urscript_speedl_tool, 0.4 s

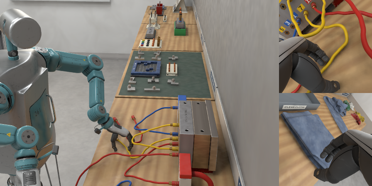R -291 743 843, 0 100 0, 26 0 -97, 27, tips 15 26 124, 21 68 125, 4 68 125. L -83 963 1560, 6 100 1, -99 6 -9, 51, tips 15 -14 124, 21 -80 125, 4 -79 125. Base. Camera 981, 0 40 92, 100 0 0

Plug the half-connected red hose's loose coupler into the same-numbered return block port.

speedl(in_tool([0.000, 0.000, 0.000, 0.00, 0.00, 0.00]), a=5) # right
rq_move(182) # right
set_thumb([0.000, 0.000, 0.000]) # right
set_index([0.000, 0.000, 0.000]) # right
set_middle([0.000, 0.000, 0.000]) # right
speedl(in_tool([0.000, -0.017, -0.018, 0.37, -0.01, 0.00]), a=5) # left
rq_move(120) # left
set_thumb([0.000, 0.000, 0.000]) # left
set_index([0.000, 0.000, 0.000]) # left
set_middle([0.000, 0.000, 0.000]) # left
set_base([0.000, 0.000, 0.000])
